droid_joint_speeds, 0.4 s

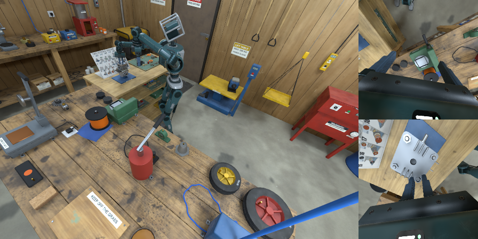R joints 79 31 -67 73 -104 104 133, 563 -208 1079, 0 0 -100, -100 8 0, 19. L joints 151 56 -118 87 -59 115 -150, 390 357 1351, 0 0 -100, 0 100 0, 110. Torso joints 487. Base. Camera 433 1571 1887, -26 -67 -69, -96 25 12

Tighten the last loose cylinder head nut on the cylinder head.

[0.05, 0.01, 0.00, 0.00, 0.04, 0.04, -0.29, 0.78, 0.00, 0.00, 0.00, 0.01, 0.00, 0.00, 0.01, 0.00, 0.000, 0.000, 0.000, 0.000]
